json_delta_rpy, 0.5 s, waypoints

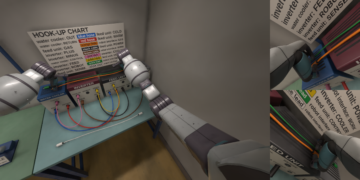R 949 -91 221, 16 -27 -95, 96 26 9, 10, tips 24 36 133, 26 80 135, 9 54 93. L 807 471 225, -2 31 -95, -94 -33 -9, 10, tips 24 -36 133, 26 -80 136, 9 -54 92. Base. Camera 132 -17 736, 70 -15 -70, -21 -98 0

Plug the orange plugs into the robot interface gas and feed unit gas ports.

{"right": {"position": {"x": 1.2, "y": 1.0, "z": -8.9}, "rotation": {"roll": 0.2, "pitch": 0.2, "yaw": -0.3}, "grip": 0.02, "thumb": {"thumb_x": 0.0, "thumb_y": 5.0, "thumb_z": 0.0}, "index": {"index_x": 1.3, "index_y": -7.2, "index_z": 0.1}, "middle": {"middle_x": 0.0, "middle_y": 0.0, "middle_z": 0.1}}, "left": {"position": {"x": 0.0, "y": -0.4, "z": -9.6}, "rotation": {"roll": 0.0, "pitch": 0.0, "yaw": -0.1}, "grip": 0.02, "thumb": {"thumb_x": 0.0, "thumb_y": -5.0, "thumb_z": 0.0}, "index": {"index_x": 1.0, "index_y": 7.2, "index_z": 0.1}, "middle": {"middle_x": 0.0, "middle_y": 0.0, "middle_z": 0.1}}, "base": {"forward": -0.1, "left": -0.2, "turn_left": 0.0}}
